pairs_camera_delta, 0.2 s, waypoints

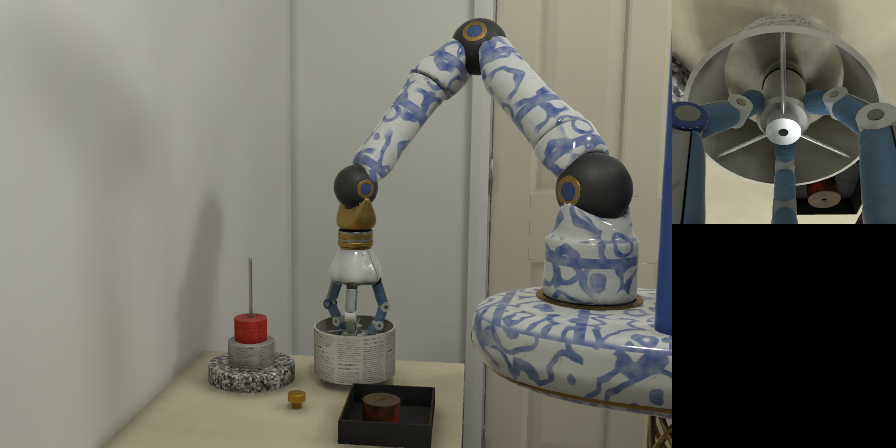R 33 186 1476, 0 99 15, 77 10 -63, 37, tips 0 -26 146, 22 13 146, -24 15 146. Base. Camera 489, 0 -99 -15

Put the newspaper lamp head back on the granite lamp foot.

position x=+0 y=-10 z=-1 grip=-15 thumb thumb_x=+0 thumb_y=+21 thumb_z=-10 index index_x=-25 index_y=-14 index_z=-15 middle middle_x=+27 middle_y=-16 middle_z=-15
